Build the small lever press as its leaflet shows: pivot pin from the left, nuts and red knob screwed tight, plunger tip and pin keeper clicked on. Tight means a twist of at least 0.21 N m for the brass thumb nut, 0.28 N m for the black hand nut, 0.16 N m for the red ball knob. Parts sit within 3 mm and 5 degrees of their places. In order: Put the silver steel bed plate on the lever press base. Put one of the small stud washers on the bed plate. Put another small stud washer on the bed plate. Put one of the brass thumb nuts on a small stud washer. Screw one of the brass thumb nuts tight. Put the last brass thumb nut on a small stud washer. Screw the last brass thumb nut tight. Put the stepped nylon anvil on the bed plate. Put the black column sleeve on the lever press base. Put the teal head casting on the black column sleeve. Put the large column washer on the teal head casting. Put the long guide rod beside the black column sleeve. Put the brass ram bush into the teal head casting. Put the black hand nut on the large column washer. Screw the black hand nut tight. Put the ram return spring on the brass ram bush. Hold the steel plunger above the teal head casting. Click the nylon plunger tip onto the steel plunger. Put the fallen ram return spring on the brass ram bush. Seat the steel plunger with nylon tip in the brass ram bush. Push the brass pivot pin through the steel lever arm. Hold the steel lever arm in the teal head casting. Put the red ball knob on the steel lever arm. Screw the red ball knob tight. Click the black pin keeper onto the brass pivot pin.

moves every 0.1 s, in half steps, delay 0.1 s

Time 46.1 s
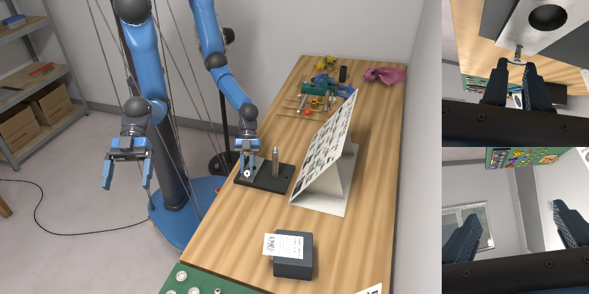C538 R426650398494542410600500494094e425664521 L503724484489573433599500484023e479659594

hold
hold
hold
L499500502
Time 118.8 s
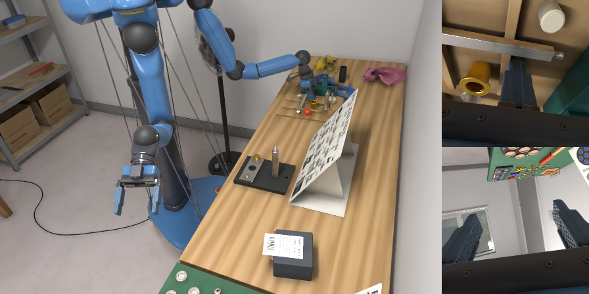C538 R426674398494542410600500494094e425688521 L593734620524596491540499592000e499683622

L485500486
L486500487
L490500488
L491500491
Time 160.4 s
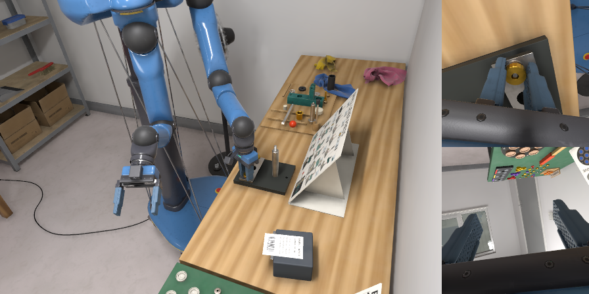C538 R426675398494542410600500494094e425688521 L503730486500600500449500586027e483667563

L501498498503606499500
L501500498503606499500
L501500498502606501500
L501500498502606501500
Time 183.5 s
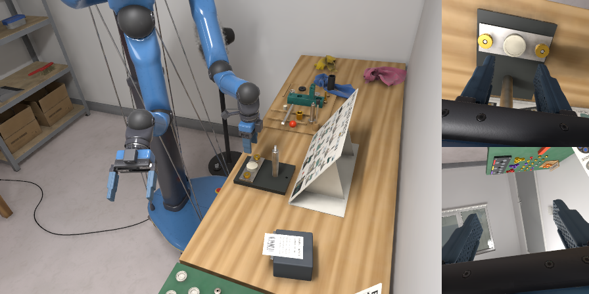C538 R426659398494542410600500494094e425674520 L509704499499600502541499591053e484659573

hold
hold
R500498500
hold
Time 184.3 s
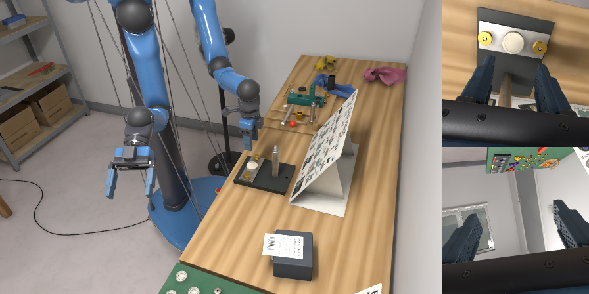C538 R426658398494542410600500494094e425671521 L510702500500600501540499592050e484657574

L559472571494486490500
L571468583491482487500
L575466588488480483500
L574464589487480480500
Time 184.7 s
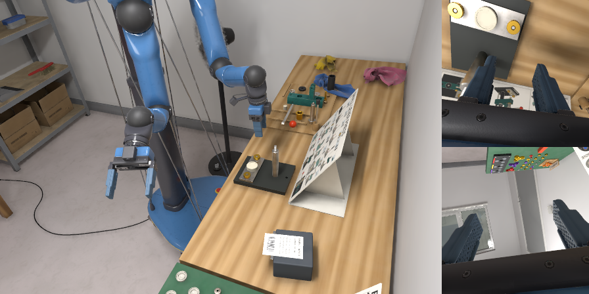C538 R426657398494542410600500494094e425671521 L522696515508600498530500595050e485662585

L576464590490480480500
L576464590494480481500
L576464590497480483500
L577464593501480485500
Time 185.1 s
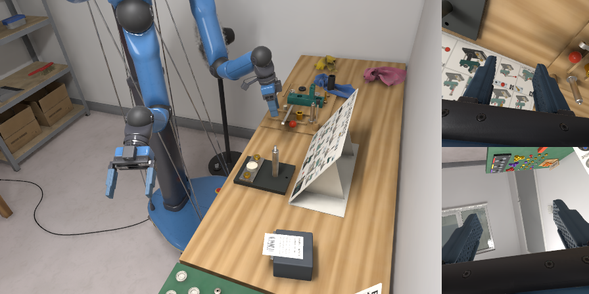C538 R426657398494542410600500494094e425671521 L538688535522597492516505599050e483667598

L577464593502480487500
L577462593503480488500
L575462594503478488500
L575462594503478488500
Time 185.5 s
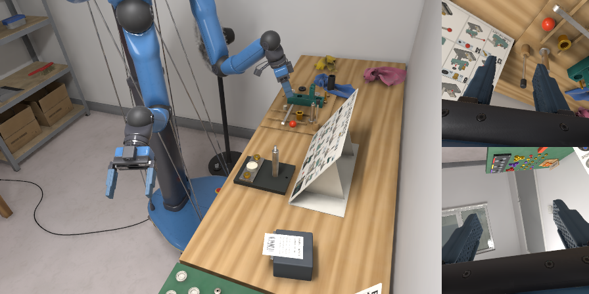C538 R426657398494542410600500494094e425671521 L554680556533594496501504600050e486668604

L576464595504480487500
L576462595504480487500
L576462595503480488500
L576462595503480488500
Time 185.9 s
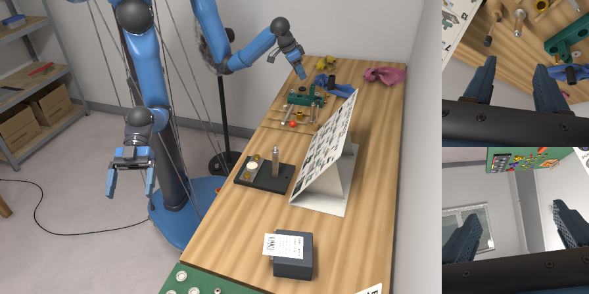C538 R426657398494542410600500494094e425671521 L570672577541591504486502599050e491667607

L575462594503480488500
L575462594504480491500
L575464594504480495500
L575464594504480500500
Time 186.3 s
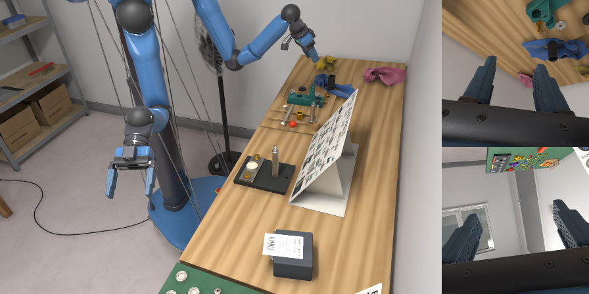C538 R426657398494542410600500494094e425671521 L586664598546588512471502596050e501664609

L572464595504480502500
L572464595504482502500
L570462594501482503500
L570462594502480501500
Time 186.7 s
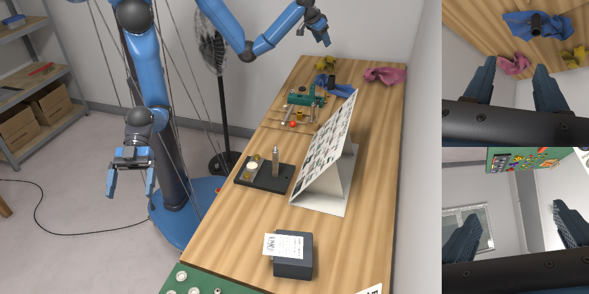C538 R426657398494542410600500494094e425671521 L602656619543588521458499591050e517657614

L571464592501482498500
L565474585500484496500
L555488574501486494500
L540518550501490494500
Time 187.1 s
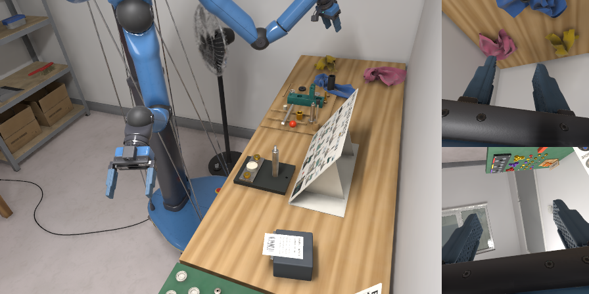C538 R426657398494542410600500494094e425671521 L617650640539588527446499584050e530646622

L524548527502494496500
L511570510
L502580501
L499586497
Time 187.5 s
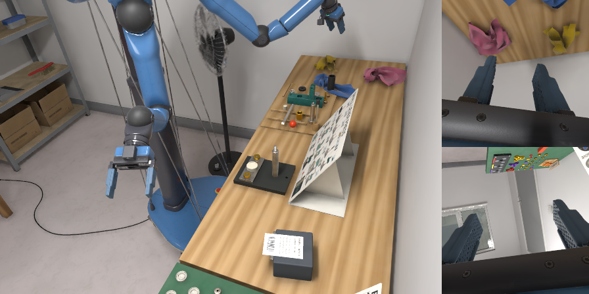C538 R426657398494542410600500494094e425671521 L623658648540587530441500581050e530647625

L501586498
L500586500
L500586500
L500586500
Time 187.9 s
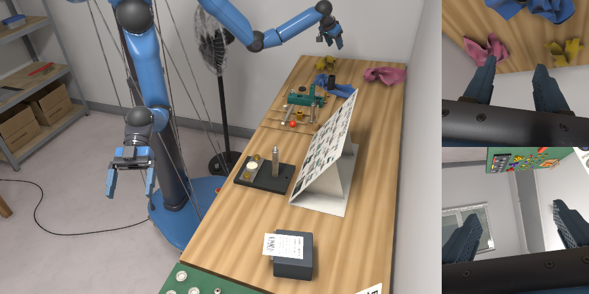C538 R426657398494542410600500494094e425671521 L623678647540587530441500581050e524652624

L500584500
L498580499
L499572497
L498554499
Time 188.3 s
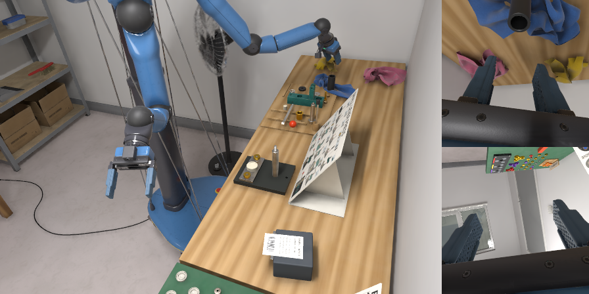C538 R426657398494542410600500494094e425671521 L623697647540587530441500581050e520654624

L500534500
L500516500
hold
hold
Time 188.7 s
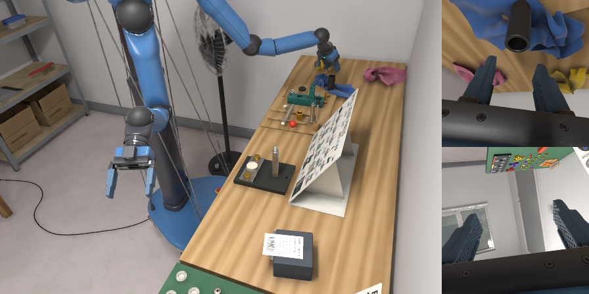C538 R426657398494542410600500494094e425671521 L623705647540587530441500581050e520655624

hold
L500514500
L501528498
L501540498
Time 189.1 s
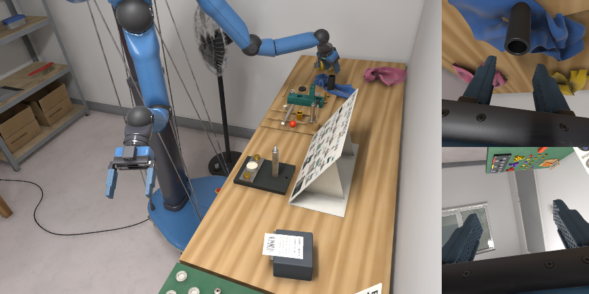C538 R426657398494542410600500494094e425671521 L623708647540587530441500581050e520655624

L501544498499500497500
L500536500
L499522502500500500500
L500508500
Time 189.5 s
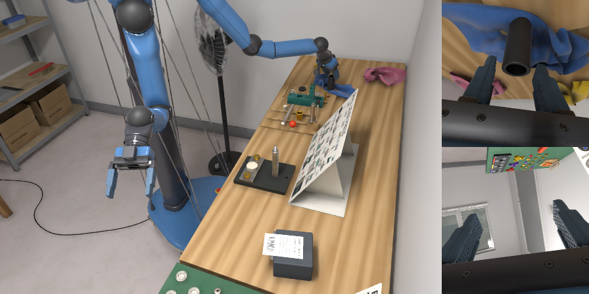C538 R426657398494542410600500494094e425671521 L623716647541586529441501581050e520655624

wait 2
L500500500
L500500500500500500460
L500500500500500500460
L500498500500500500460
hold
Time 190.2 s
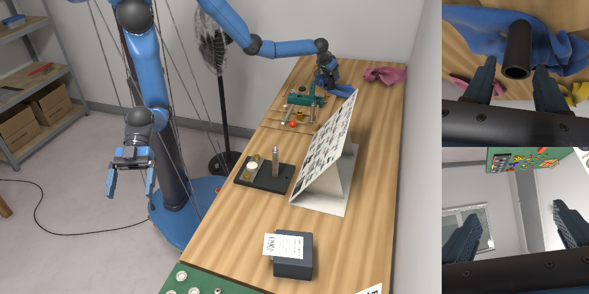C538 R426657398494542410600500494094e425671521 L623717647541587529441500581050e520654624

L500500500500500500460
L500500500500500500490
L500500500500500500490
L500500500500500500490
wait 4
L500486500
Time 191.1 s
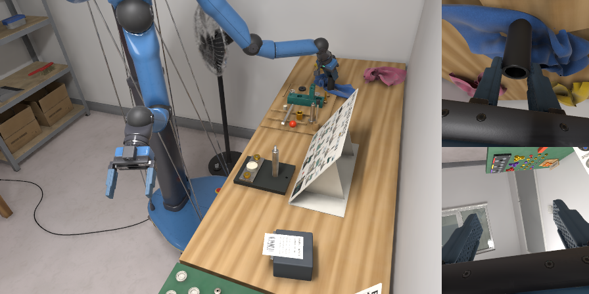C538 R426657398494542410600500494094e425671521 L623717647541586529441500581035e520654624

L499470502
L499444502
L498424499
L500414500
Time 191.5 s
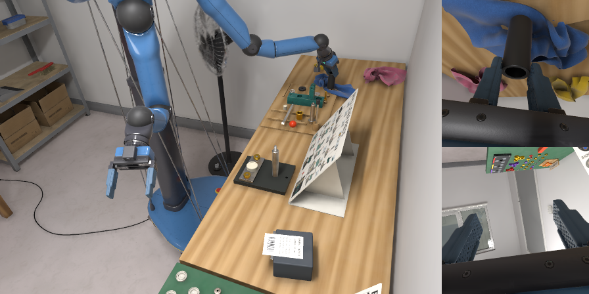C538 R426657398494542410600500494094e425671521 L623710647541586529441500581035e519655624

L500410500
L500408500
L502408501
L502408501
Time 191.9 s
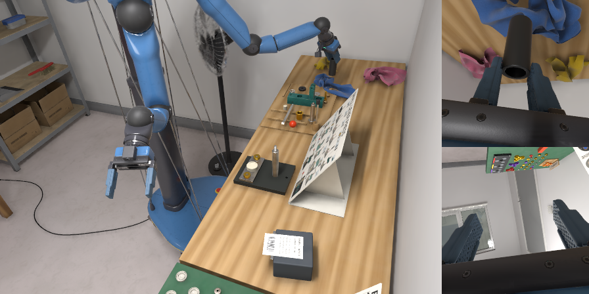C538 R426657398494542410600500494094e425671521 L623691647541586529441500581035e520654624

L500408500
L500408500
L500406500
L499408502
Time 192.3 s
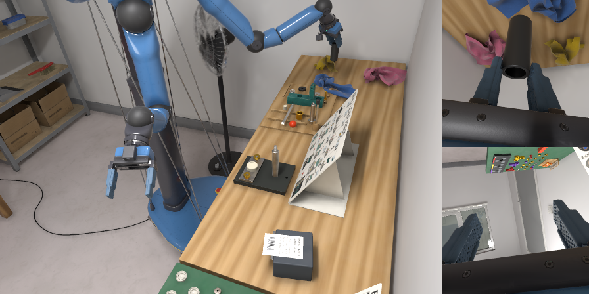C538 R426657398494542410600500494094e425671521 L623671647541586529441500581035e525650624

L501410503
L502408501
L500408500
L498410499
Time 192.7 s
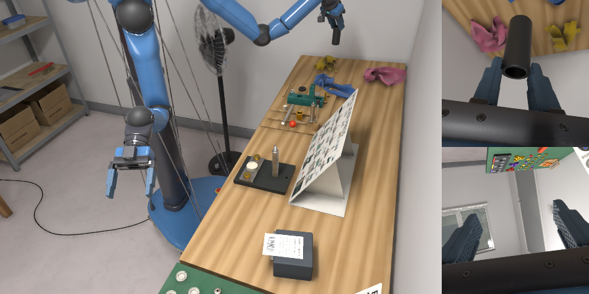C538 R426657398494542410600500494094e425671521 L623650647541586529441500581035e533644625

L496416494499500497500
L487434476500504491500
L474460456502510487500
L458492431503514486500
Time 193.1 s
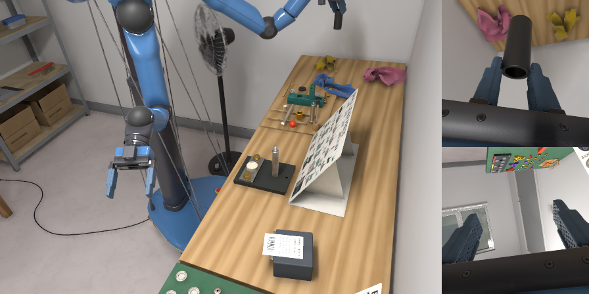C538 R426657398494542410600500494094e425671521 L622633645544585529442502582035e538638624

L446514409502518483500
L438526399501520485500
L435530395501520489500
L435532395500520496500
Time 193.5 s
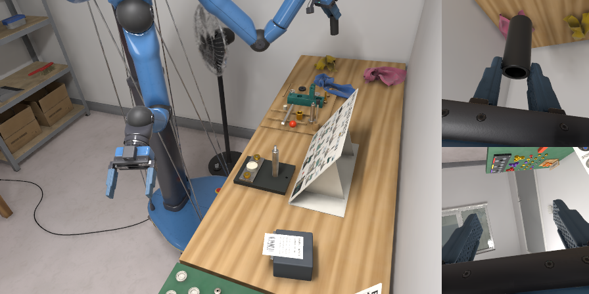C538 R426657398494542410600500493094e425671521 L611634626557579523454507589035e527649616

L434534397498522499500
L433534396498522499500
L433534394500522500500
L433534394499522502500
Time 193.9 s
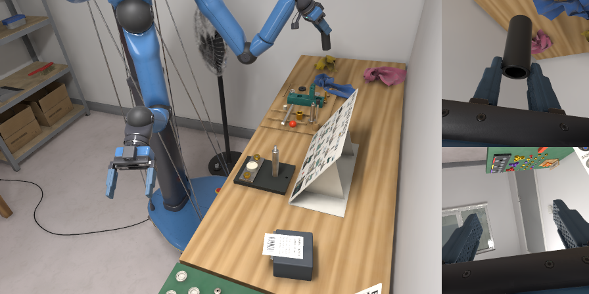C538 R426657398494542410600500493094e425671521 L596641603562577513469509595035e512659608

L432534394499522502500
L432534394500522504500
L431536395501522507500
L431536395502522510500
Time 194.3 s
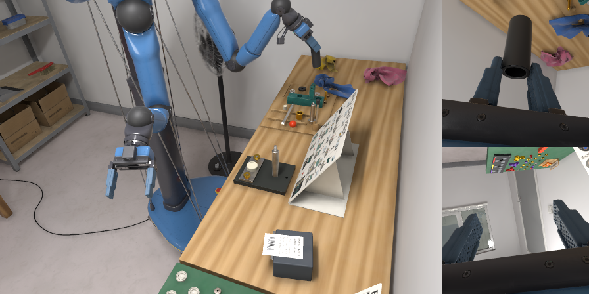C538 R426657398494542410600500493094e425671521 L582649579562578503485508599035e500663603

L431534395504522511500
L431534395504522511500
L431536395503522508500
L429536394505522509500
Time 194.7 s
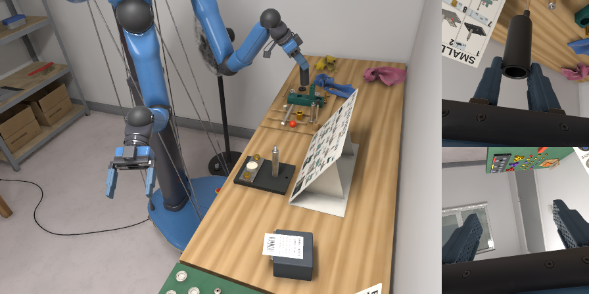C538 R426657398494542410600500493094e425671521 L567656556557582496501505600035e492665597

L429534394506522510500
L431534395505522507500
L431534395505522504500
L432532394501522503500
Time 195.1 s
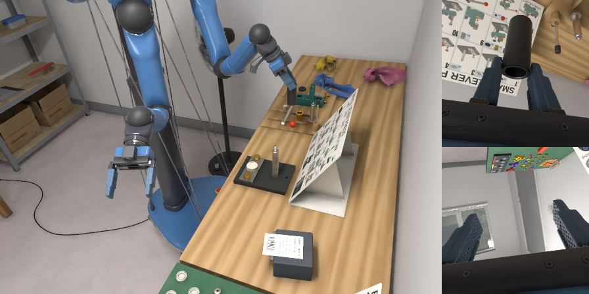C538 R426657398494542410600500493094e425671521 L551664533551586491517501599035e487664591

L432532394499522502500
L433532399500522500500
L439528406500520500500
L454522429499516502500
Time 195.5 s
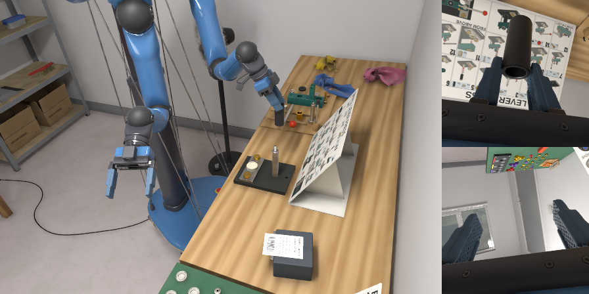C538 R426657398494542410600500493094e425671521 L537671510548586484533500594035e483662583

L471514455497510501500
L486506478
L496500494500502500500
hold
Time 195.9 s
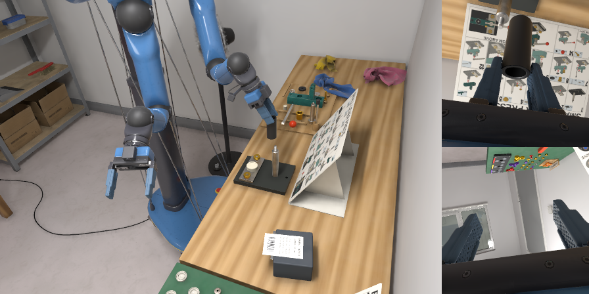C538 R426658398494542410600500494094e425671521 L529675499546586480540500592035e481660579

L500500500
L500500496
L505498480
L508498464
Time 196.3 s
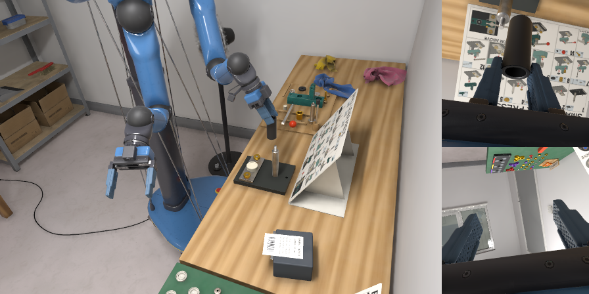C538 R426657398494542410600500494094e425671521 L529675498546586479541500591035e481660579

L510502461
L508508466497500501500
L506522478
L502534492500500500500
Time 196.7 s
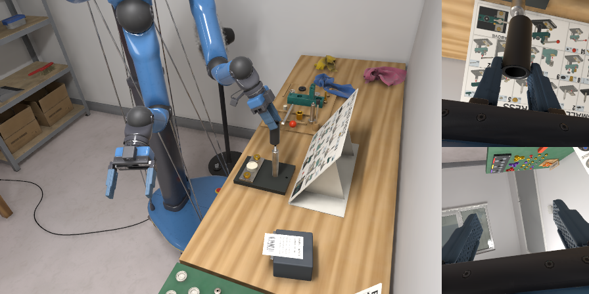C538 R426658398494542410600500494094e425671521 L532676490546586479540501591035e483656573

L501536498
L500530500
L499522502
L500514500
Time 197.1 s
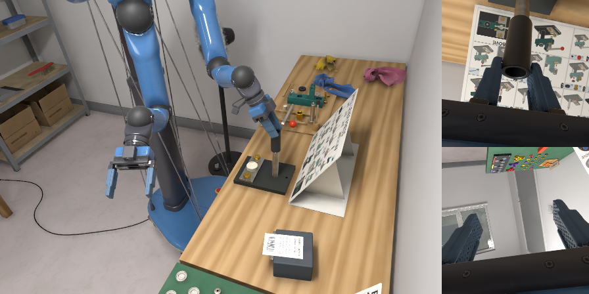C538 R426657398494542410600500494094e425671521 L532684489546587479540501592035e482657574

L500512500
L500508500
hold
hold
